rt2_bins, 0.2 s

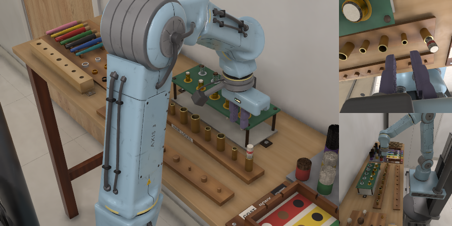R 423 104 118, 0 0 -100, -1 -100 0, 20. Base. Camera -193 -477 765, 48 64 -60, 78 -63 -5

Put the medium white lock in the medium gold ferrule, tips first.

0 121 102 123 128 128 128 183 128 128 128
